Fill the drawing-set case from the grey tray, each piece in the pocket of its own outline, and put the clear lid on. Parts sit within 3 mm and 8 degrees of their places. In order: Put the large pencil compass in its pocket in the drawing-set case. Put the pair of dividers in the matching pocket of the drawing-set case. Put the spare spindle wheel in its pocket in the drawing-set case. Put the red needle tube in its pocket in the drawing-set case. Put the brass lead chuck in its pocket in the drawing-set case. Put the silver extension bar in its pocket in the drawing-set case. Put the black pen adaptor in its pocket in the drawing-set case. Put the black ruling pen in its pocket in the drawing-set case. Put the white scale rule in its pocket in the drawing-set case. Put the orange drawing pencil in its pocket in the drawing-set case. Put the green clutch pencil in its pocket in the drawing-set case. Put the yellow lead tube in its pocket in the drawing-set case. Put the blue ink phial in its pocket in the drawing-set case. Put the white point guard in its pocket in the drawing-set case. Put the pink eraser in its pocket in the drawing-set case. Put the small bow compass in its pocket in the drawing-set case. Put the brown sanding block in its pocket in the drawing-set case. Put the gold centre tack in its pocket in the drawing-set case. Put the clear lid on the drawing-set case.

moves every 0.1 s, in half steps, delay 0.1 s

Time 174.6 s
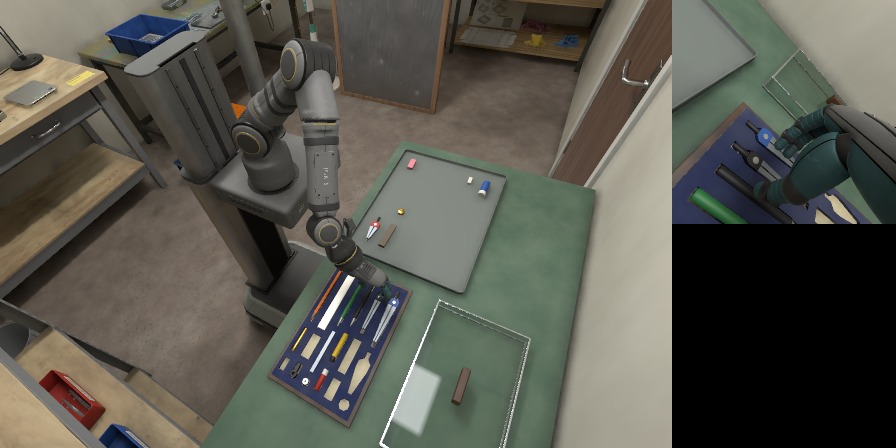C552 R503686345500600499583500445036t513513605i517561605m504561605e477581408

R590498605t500504499i500495499m500497499
R592500605t500505499i500499500m500499500
R593500603500498500500t500505499i500499500
R595500602t500502500i500502500
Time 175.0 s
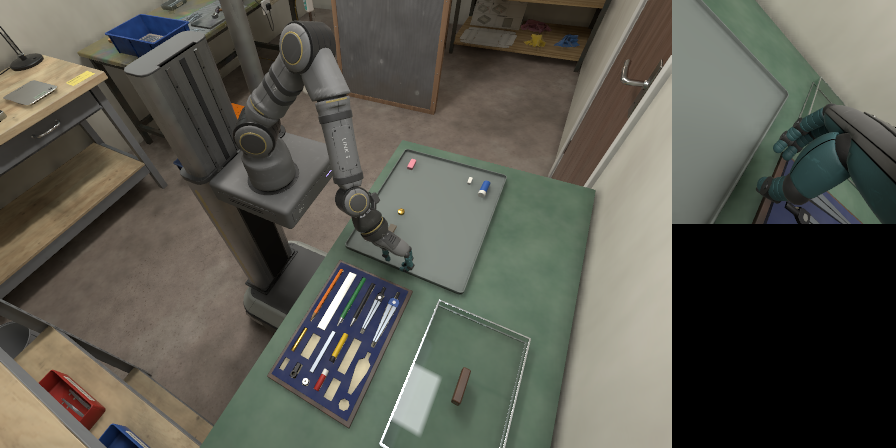C552 R518686363500600500583500445028t513518604i517558605m504559605e477578419

R596500598t500502500i500499500m500499500e511506557
R597500596t500506499i500497499m500498499
R600500595t500501500i500501500m500501500
R602498594m500501500
